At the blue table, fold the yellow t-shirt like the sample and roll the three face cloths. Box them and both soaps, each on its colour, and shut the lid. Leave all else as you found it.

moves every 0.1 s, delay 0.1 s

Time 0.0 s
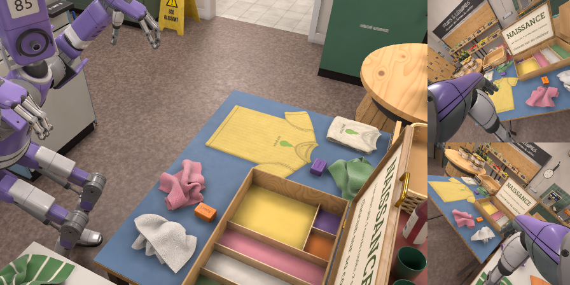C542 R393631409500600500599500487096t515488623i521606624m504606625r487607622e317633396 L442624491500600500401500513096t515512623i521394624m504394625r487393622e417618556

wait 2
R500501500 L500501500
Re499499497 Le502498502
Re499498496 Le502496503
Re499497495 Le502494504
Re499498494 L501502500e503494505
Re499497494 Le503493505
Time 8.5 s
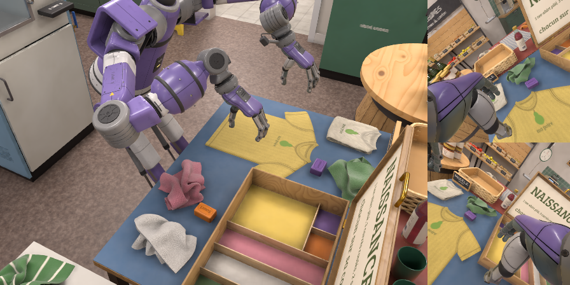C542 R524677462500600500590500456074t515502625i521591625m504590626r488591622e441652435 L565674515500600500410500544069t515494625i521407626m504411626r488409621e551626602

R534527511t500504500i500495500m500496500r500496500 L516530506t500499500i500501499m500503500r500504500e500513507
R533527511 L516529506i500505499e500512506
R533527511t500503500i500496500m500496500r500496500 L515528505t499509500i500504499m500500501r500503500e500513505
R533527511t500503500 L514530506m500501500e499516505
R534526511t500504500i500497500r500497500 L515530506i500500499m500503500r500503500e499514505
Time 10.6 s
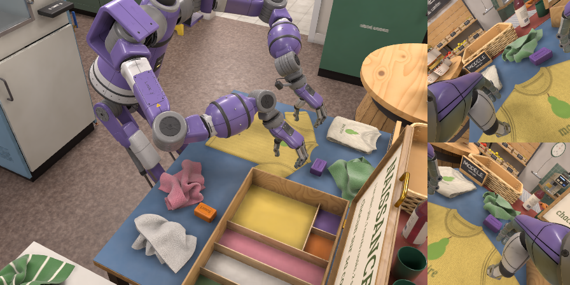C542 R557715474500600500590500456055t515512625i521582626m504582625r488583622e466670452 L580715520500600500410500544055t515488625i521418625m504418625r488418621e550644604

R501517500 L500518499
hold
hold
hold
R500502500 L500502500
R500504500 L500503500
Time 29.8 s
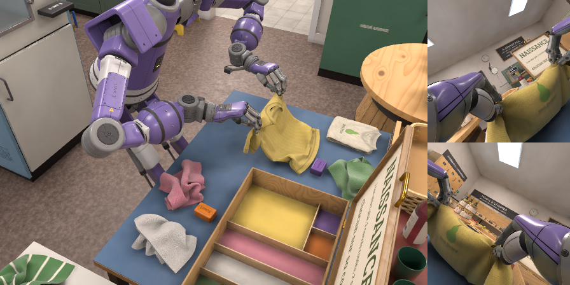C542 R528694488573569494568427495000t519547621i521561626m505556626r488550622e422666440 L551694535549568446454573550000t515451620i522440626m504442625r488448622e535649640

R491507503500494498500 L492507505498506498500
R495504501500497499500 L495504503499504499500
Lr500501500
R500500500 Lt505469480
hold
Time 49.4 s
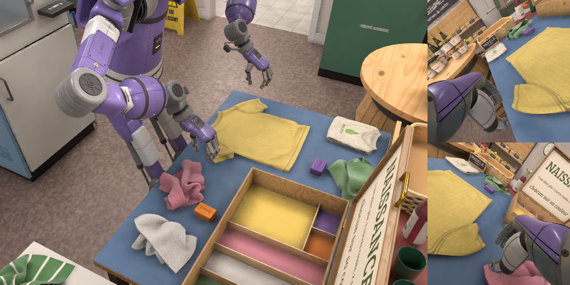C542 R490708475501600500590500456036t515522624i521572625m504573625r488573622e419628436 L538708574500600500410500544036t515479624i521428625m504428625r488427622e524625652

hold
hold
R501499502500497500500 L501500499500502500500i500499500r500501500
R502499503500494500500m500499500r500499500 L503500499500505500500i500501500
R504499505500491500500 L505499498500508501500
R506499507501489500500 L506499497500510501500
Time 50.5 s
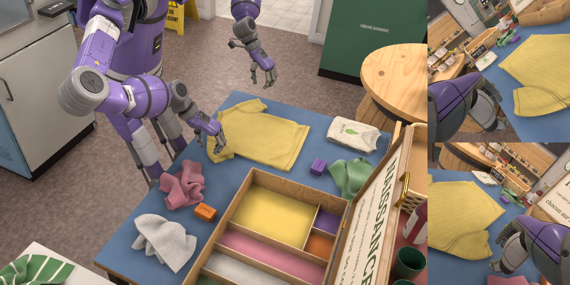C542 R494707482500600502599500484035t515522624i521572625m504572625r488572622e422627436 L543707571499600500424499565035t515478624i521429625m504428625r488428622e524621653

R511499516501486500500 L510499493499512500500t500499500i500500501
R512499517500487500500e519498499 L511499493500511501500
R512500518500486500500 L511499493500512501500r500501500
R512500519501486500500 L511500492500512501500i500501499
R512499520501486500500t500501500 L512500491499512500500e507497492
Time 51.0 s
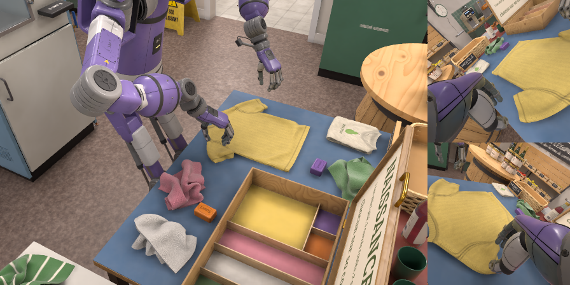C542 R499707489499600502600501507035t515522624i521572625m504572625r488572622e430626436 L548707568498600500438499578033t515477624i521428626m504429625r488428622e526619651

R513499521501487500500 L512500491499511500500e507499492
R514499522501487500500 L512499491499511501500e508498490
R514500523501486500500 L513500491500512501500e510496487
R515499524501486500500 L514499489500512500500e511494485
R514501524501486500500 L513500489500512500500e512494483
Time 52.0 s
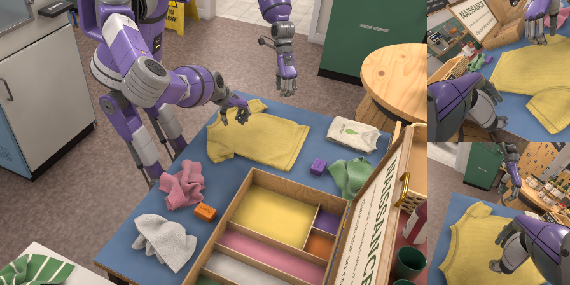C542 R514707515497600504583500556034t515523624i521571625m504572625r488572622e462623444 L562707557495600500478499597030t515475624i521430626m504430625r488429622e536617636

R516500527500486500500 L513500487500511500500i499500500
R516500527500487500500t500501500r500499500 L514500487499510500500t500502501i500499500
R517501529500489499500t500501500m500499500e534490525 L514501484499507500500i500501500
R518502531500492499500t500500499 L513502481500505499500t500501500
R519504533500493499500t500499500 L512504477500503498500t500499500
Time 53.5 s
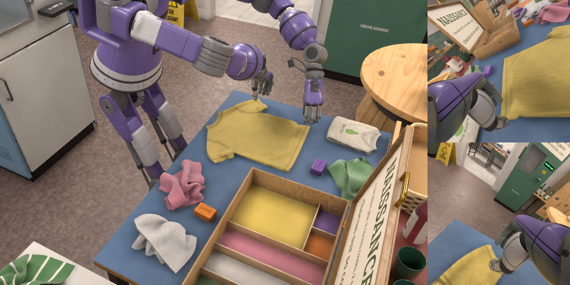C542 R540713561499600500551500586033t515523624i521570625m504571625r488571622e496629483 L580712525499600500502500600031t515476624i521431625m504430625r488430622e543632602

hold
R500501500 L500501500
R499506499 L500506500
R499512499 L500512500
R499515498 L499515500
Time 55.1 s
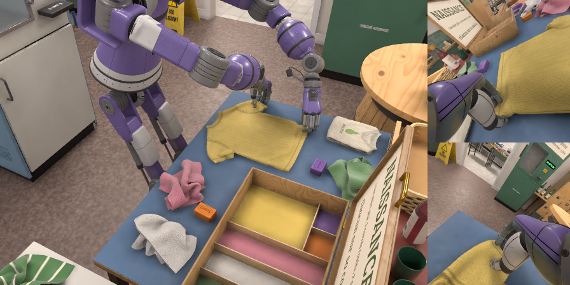C542 R539722560500600500551500586024t515529623i521567624m504568625r488567622e493638484 L580722524500600500501501600025t515472624i521432625m504432625r488434622e541639598

R499501499t504533484i499480494m500489497r500497500 L500502500t501485496i500509498m500504499r500503500
R499500499t503520490m501491498r500496500 L500501500t500499501i500502501m500503501r500501500
R499500498t503517492i500485495r500496500 L500501499t501491498i500504499m500503500r500502500
Rt502514493i500485495r500495500 L500501499t503477490i499513495m500507498r500503500
R500501498t501510496i500487496m500497500r500495500 Lt505464481i499521492m500511496r500505500
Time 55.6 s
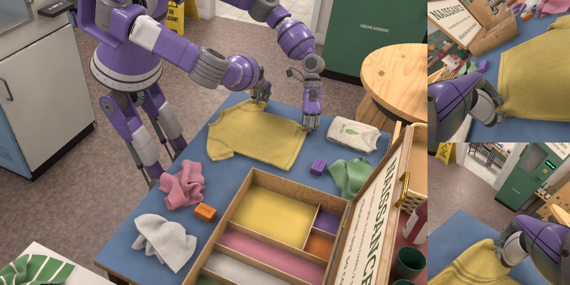C542 R539722560500600500551500586000t517548618i521560623m505557622r488561622e493638483 L580722524500600500502500600008t516461622i521439624m504437624r488437622e541639597

R499501498t501506498i499489497m499498500 L500501499t503475486i500516494
Rt501507498m500497500r500497500 Li500516493m501507498r500503500
R499501498m500497500 L500500498t503484491i499517493r500503500
R499501498t501510496i500487496m500496500r500498500 L500500498m500506498r500503500
R499501497t502514493i500484494m500495498 L500500498t503485492i498516494r500503500
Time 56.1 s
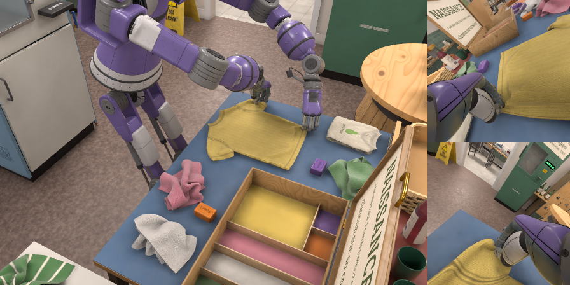C542 R538722559500600501551499586000t516548619i520560625m504556624r488556622e493638482 L580722523500600500502500600000t516447617i522443624m504445622r488443622e541639596

Rt502518491i499481493m500493497r500498500 Lt503482490i498518492m500506498
R499502498t503523487i499478491m500492496 L500501498i498519492m501506498r500502500
R499502498t503525485i499477490 L500501498t504480488i500521491m501507497
R499502498t505527483i501475489m501491496r500499500 Lt505477486i503523490m501508497
R499502498t505528483i501474488 L500501499t505477485i504524489m501508496r500501500
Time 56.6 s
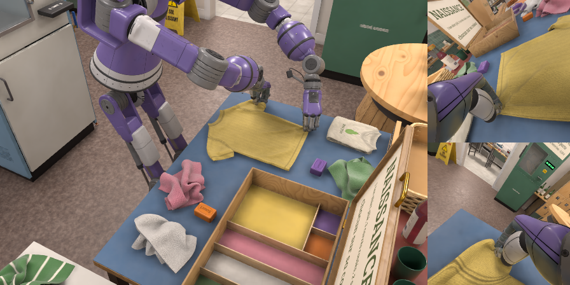C542 R538721558500600501551499586000t517549620i522559625m503554623r488554622e492638481 L580722522500600500502500600000t515448618i517442625m504446623r488446622e541639596

Rm501491496r500498500 Lt505476485
Lm501509496r500502500
Ri498474488 Li500524489
Rt504528483 Lt505476484
Ri498473488 Lm500510495
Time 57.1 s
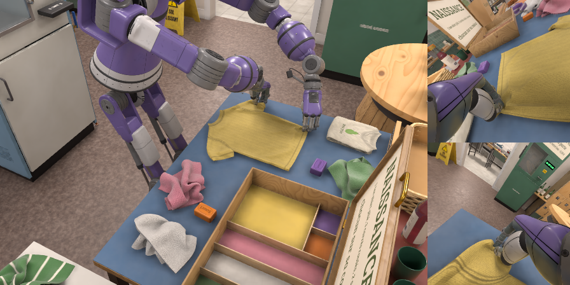C542 R538721558500600501551499586000t517549620i522559625m503553623r488552622e492638481 L580722522500600500501500600000t516447619i521443625m505446624r488448622e541639595

Rt504528482m501491496 Lt505475483i498524488
Rr500499500 Lt505475484r500501500
Rt504529481i497472487m502490495
Rr500498500
hold
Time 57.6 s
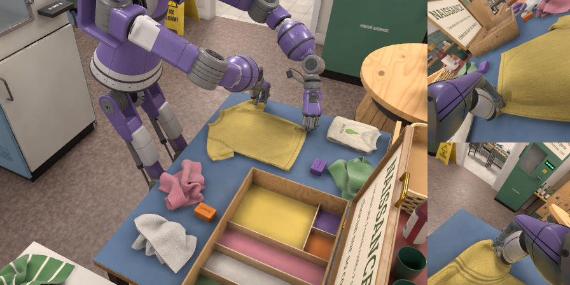C542 R538721558500600501551499586000t517549620i522559626m504552624r488551622e492638481 L580722522500600500501500600000t516446618i523444625m504449622r488449622e541639595

hold
hold
R498499498500500500500t503530481 L500499500501501500500
R497494497501499499500 L500497500
R497488495502499499500 L500494499501502500500e503491498
R497484494502499499500 L500491498502502499500e504489498
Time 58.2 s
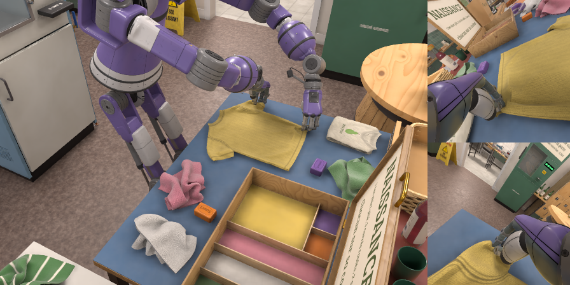C542 R537720557501600502551498586000t518549620i523559626m505553624r488550622e492638480 L580721522500600501502499600000t516446618i523444625m504449622r488449622e541639595

R496483492503499498500 L499490497502502499500e503490497
R496484491503498498500 L498491497502502500500e502493498
R495486491503498498500 L498492497502502500500
R494488491504498499500 L498494497503502500500
R495488489504499498500 L499493496503503500500
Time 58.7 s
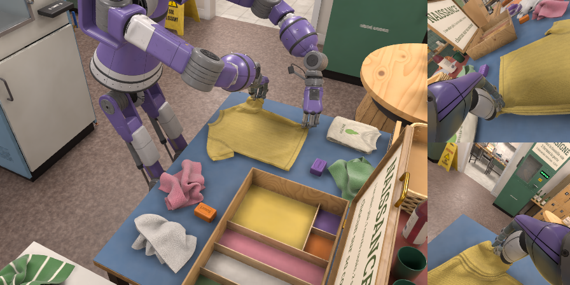C542 R535712553504600507548492587000t518549621i523559626m505553624r488550622e489633472 L579716521501600504506495600000t516446618i523444625m504449622r488449622e542634594

R494490487504499498500 L498494495504504500500
R493491487505499498500 L497494493504504500500
R492491486505498498500 L496494492504503499500
R492492485505498498500 L495495493504503499500
R492492484505498497500 L495495491503504499500
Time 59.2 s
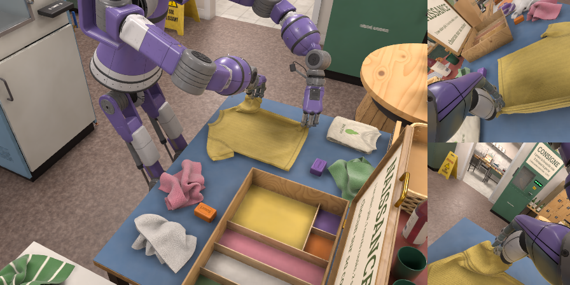C542 R532706547508599515546483587000t518549621i523559626m505553624r488550622e484630463 L578713518502599511512489599000t516446618i523444625m504449622r488449622e543632590

R492494483505499497500 L495496490503504500500
R491494484504499498500e480504483 L495497491504504500500
R492496486503499499500e480509485 L495497492503503500500
R494498490503498499500e484509489 L497498494502502499500
R497500495e491505495 L498500497
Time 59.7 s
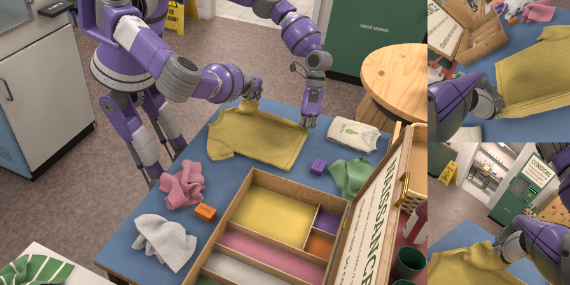C542 R529703539511597522543475587000t518549621i523559626m505553624r488550622e475629454 L575711514503599516518483597000t515444618i523444625m504451621r488449622e542630584

Re496502498 Li496524488
R500500500 Lt500514506i498501500m500495504r500503500
Lt500512507i498504501m500498504r500504500
Lt499511506i498505500r500500499
Lt499507503i499508499m500497502
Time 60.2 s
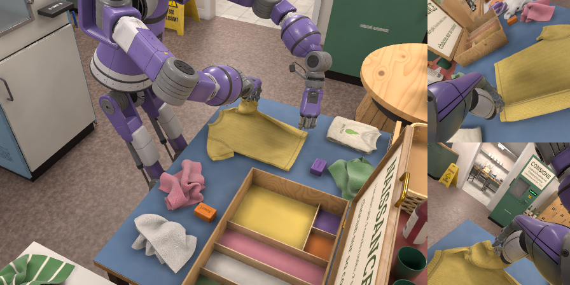C542 R528703538511597523542474587000t518549621i523559626m505553624r488550622e473631453 L575711513504598517519483597000t516450622i522442627m504451624r488452622e542629583

Lt501489495i498515494m500503499
Lt501495498i499511496m500501500
Lt500504501i500505498m500499501
hold
Lt499504500
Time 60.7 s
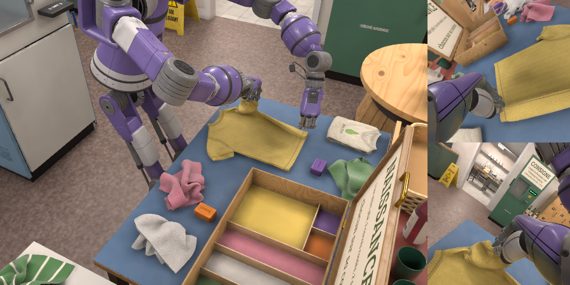C542 R528703538511597523542474587000t518549621i523559626m505553624r488550622e473631453 L575711513504599517519483597000t516451622i522444627m504452624r488450621e542630583

hold
R498501497502500499500 Li499504499m499498501
R497501496 Lt499503501
R498501496 Lt499503501
hold
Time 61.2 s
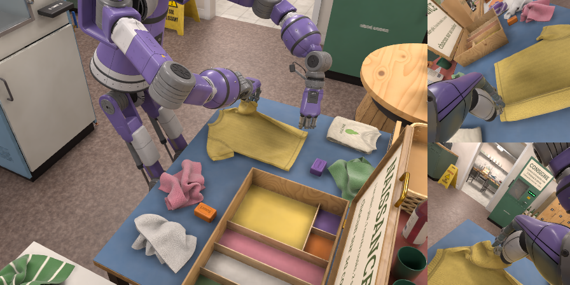C542 R527703537512596525542472586000t518549620i523559626m505553624r488550622e471632452 L575711513504599517519483597000t515452621i522444627m504452624r488450621e542630583

hold
Li500503499
hold
R499500498501500500500 L499500501t499504501i500502499m500497501r500499501
R497501495502500499500 L499500502500501500500t499507501m500496501r500498501
R495502490504499498500 L499501504500502500500t499514502i500495500m499490501r500492500
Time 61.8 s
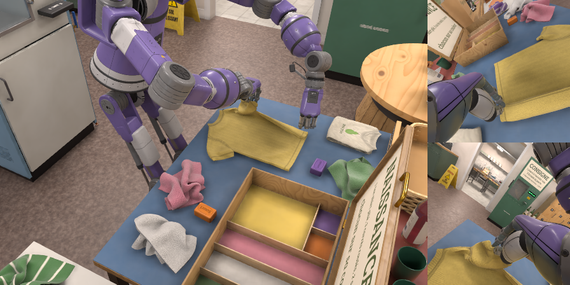C542 R527703537512596526542472586000t518549620i523559626m505553624r488550622e470633452 L575711513504599517519483597000t515452621i522444627m504452624r488449621e542629583

R493503487506499497500 L499501506500503500500i500496500m500492501r500495500
R492505485507499497500 L498502507500504500500t499510501i500494500m500492500r500493500
R492506484507499496500 L498502507500504500500t500504501m501496500r500497500
R492507484507499496500 L497502506500504501500t500506501i499494500m500493500r500493500
R492508483507499496500 L498502506500503501500t501503501i499497500m500497501r500496500
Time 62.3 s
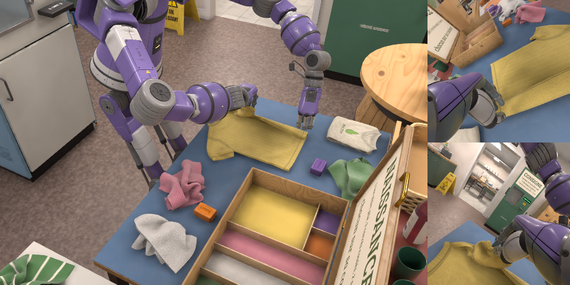C542 R524705531516592535539461584000t518549620i523559626m505553624r488550622e456645449 L574712516505599516524483596012t514467623i522439626m504441625r488441622e543630585

R492508484508499497500 L498502505500503500500t501506500i499495500m500494500r500493500
R492509485508498497500 L498502505500503500500t500502500i500498500m500497500r500497500
R492511485508498496500 L498502505500504500500t500505500i500496500m500495500r500495500
R493513486508498496500 L498503504500504500500t500501500i500498499m500497500r500498500
R493513486508498497500 L498503504501503500500t500504500i500496499m500495499r500495500
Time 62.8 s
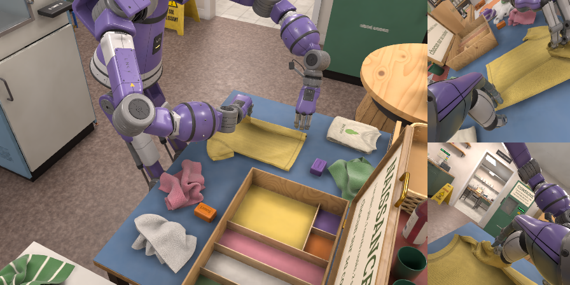C542 R520709523520585548534448578000t518549620i523559626m505553624r488550622e443656450 L573713519505599516530483594025t515473624i521433626m504434626r488433622e543630588

R494514487508498497500e493512508 L499503504501503500500m500497500r500497500
R495513488507498497500 L499502504500503500500t500505500i500495500m500495500r500495500
R496511491505499497500 Lt500505500i500495500m500495500r500495500
R497507495 L499501501500501500500
R498503498501500500500
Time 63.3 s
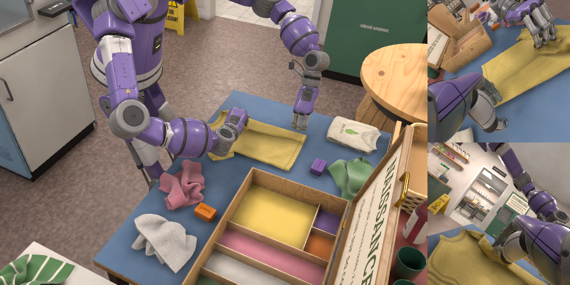C542 R518715517523577559528436572000t518550620i523559626m505553624r488550622e439662454 L572714521506598516535483592037t514479624i521427625m504426625r487426622e543631589

R500500500
hold
hold
hold
R501502502
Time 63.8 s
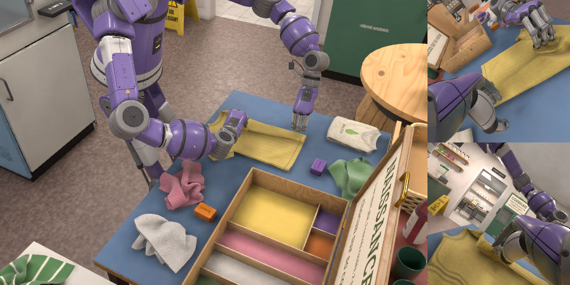C542 R517716516523577560528436571000t518550620i523559626m505553624r488550622e439663455 L572714521506598516535483592041t514481624i521425625m504425625r487424622e543631588

R503503505499500500500
R505504509
R506504510499500501500
R505505510498500501500
R504504508t503529481
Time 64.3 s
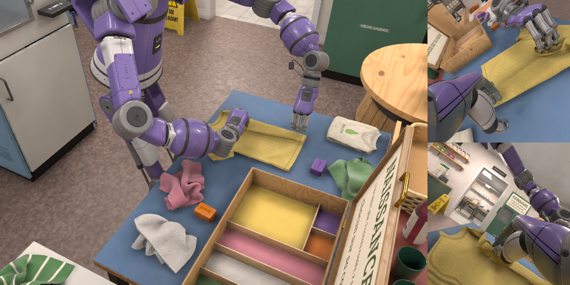C542 R519718520523578559528437572000t518550620i523559626m505553624r488550622e441664456 L572714521506598516535483592041t514481624i521425625m504425625r487424622e543631588

R502502505499500500500t501521488i496477490m500493496r500502500
Rt499502499i497489496m499500499r500506500
R500499500t497487504i497499499m499505501r500508500
R499499499t497485504i496500499m500506501r500507500
Rt498484504i498500499m500505501
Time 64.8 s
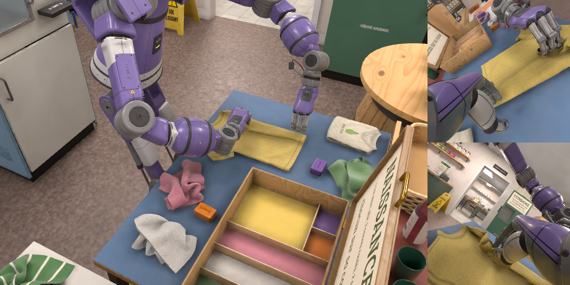C542 R520718521523579558528438573000t516543623i522558626m504556625r488556622e442664457 L572714521506598516535483592041t514481624i521425625m504425625r487424622e543631588

Rt499493501
Rt500499500m500501500
Rt501499499i500503500m500502500r500503500
hold
R500499499t500498500i500503500m500502500r500503500
Rt500497500i500503500m500503500r500503500
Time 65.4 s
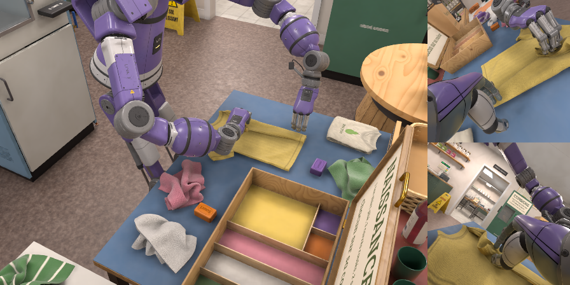C542 R520718521523579558528438573013t515533624i521561625m504561625r488561622e442664457 L572714521506598516535483592041t514481624i521425625m504425625r487424622e543631588

R499499498t500497500i500503500m500503500r500504500
R499498498498500501500t500496500i500504500m500504500r500504500
R498497497497501502500
R497496494495502502500t500496500i500504500m500504500r500504500
R494495491494502503500r500503500
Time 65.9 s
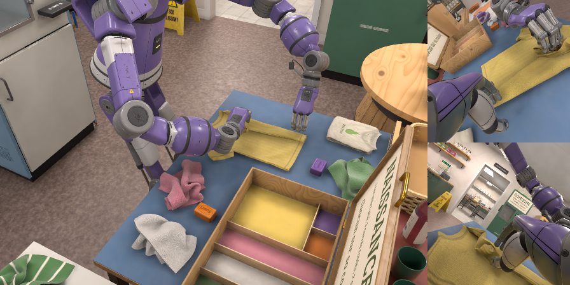C542 R519717520522581555530441575023t515528624i521566625m504566625r488567622e441662455 L572714521506598516535483592041t514481624i521425625m504425625r487424622e543631588

R492493489494502503500t500495500i500504500m500504500r500504500
R492491488494503503500t500497500e493481484
R492490488492505504500t500497500i500502500m500503500r500502500
R493489488491507505500
R492488488491508505500
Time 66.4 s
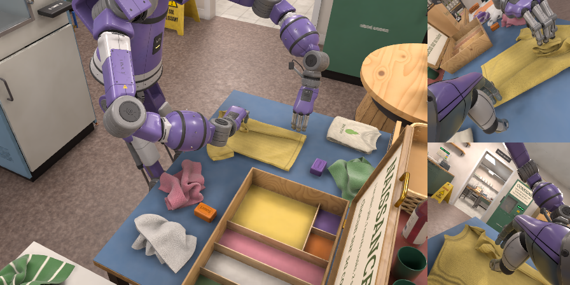C542 R516714514520587544537451579033t515523624i521571625m504571625r487571622e438654448 L572714521506598516535483592041t514481624i521425625m504425625r487424622e543631588

R492486488491508505500
R492484488491508506500
R492484488492508506500
R493485490493507505500
R494489493495505503500
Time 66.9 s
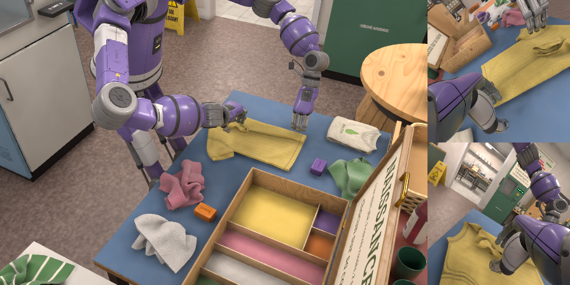C542 R512707507517595526552469579034t515522624i521571625m504572625r487572622e435639440 L572714521506598516535483592041t514481624i521425625m504425625r487424622e543631588

R497494496497503502500e501486496
R499498498
hold
hold
R503501509498498501500t500498500i500502500m500501500r500502500
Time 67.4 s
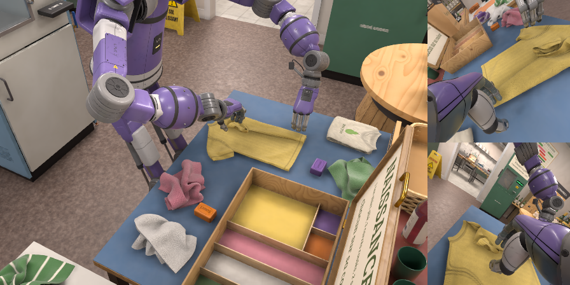C542 R510704505515597521557474578034t515522624i521571625m504572625r487572622e435633438 L572714521506598516535483592041t514481624i521425625m504425625r487424622e543631588

R506503519496497503500t500497500i500504500m500503500r500504500
R509505528493495505500t500496500i500504500m500504500
R511506532491495506500
R511508532490494506500t500496500i500504500m500504500r500504499
R510510527490494506500i500503500m500502500r500503500
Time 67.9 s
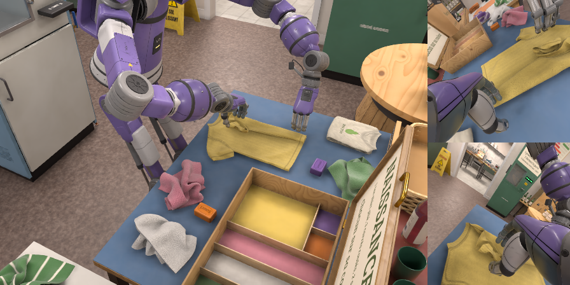C542 R513706515508599513553485583042t515519624i521575625m504576625r487575622e448633441 L572714521506598516535482592041t514481624i521425625m504425625r487424622e543631588

R508513520490495506500t500496500i500504500m500504500r500504500
R506514514491496505500r500503500
R504519510491498505500e525504516
R503521507492499505500
R502517504493500504500
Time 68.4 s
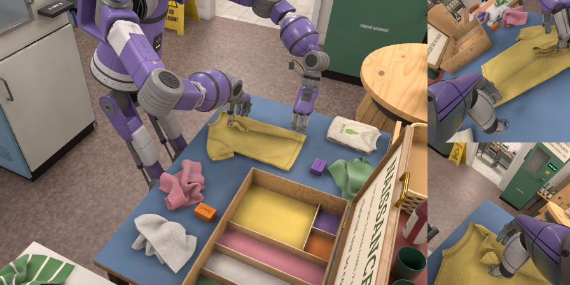C542 R516715524497600494547507588051t514514624i521580625m504580625r487581622e468636451 L572714521507598516535482592041t514481624i521425625m504425625r487424622e542631588

R500511500495500503500
R497505495497500502500
R495502490
R493501485
R492501482
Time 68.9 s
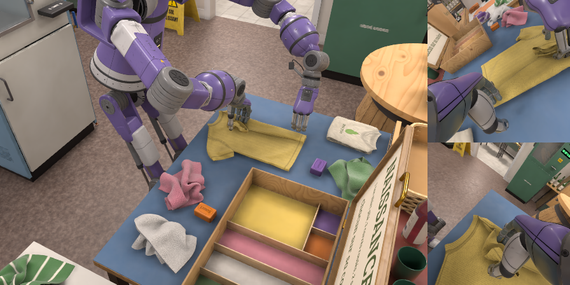C542 R515719522493599488547514587051t514514624i521580625m504581625r487581622e467637451 L572714521506598516535483592041t514481624i521425625m504425625r487424622e542631588

R492500482
R493500483
R493501484
R493501486
R493501486
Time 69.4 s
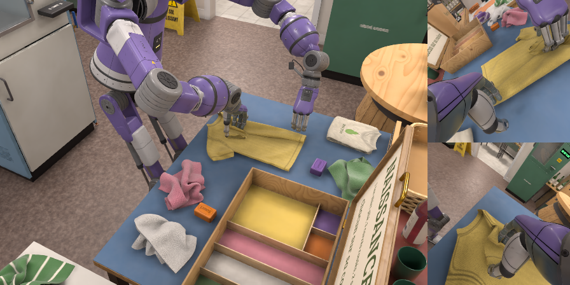C542 R512719513493599488547514587052t514514624i521580625m504581625r487581622e461635447 L572714521506598516535483592041t514481624i521425625m504425625r487424622e542631588

R493501485
R493501486
R494500485t501501500r500498500e491494493
R497497485501502499500i500499500m500498500e490492493
R500493483502504498500t500502500i500497500m500497500r500497500
